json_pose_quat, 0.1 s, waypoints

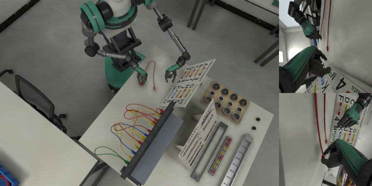R 497 -110 29, 62 -51 -59, 63 77 0, 2, tips 15 33 125, 16 58 126, 6 44 68, -10 41 59, -21 40 54. L 615 75 54, 65 -49 -58, 61 79 1, 15, tips 15 -25 125, 15 -68 126, 7 -43 74, -10 -40 66, -21 -39 59. Base. Camera 960 -452 1310, -30 20 -93, 57 82 0
{"right": {"position": [0.497, -0.110, 0.029], "rotation": [0.426, 0.301, 0.840, -0.152], "gripper": 0.002, "thumb": [0.015, 0.033, 0.125], "index": [0.016, 0.058, 0.126], "middle": [0.006, 0.044, 0.068], "ring": [-0.010, 0.041, 0.059], "little": [-0.021, 0.040, 0.054]}, "left": {"position": [0.615, 0.075, 0.054], "rotation": [0.434, 0.290, 0.840, -0.144], "gripper": 0.015, "thumb": [0.015, -0.025, 0.125], "index": [0.015, -0.068, 0.126], "middle": [0.007, -0.043, 0.074], "ring": [-0.010, -0.040, 0.066], "little": [-0.021, -0.039, 0.059]}, "base": [0.000, 0.000, 0.000]}

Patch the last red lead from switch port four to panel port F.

{"right": {"position": [0.476, -0.137, 0.040], "rotation": [0.426, 0.301, 0.839, -0.153], "gripper": 0.000, "thumb": [0.016, 0.042, 0.122], "index": [0.017, 0.049, 0.123], "middle": [0.006, 0.044, 0.065], "ring": [-0.010, 0.041, 0.058], "little": [-0.021, 0.041, 0.052]}, "left": {"position": [0.598, 0.035, 0.051], "rotation": [0.436, 0.291, 0.839, -0.145]}}
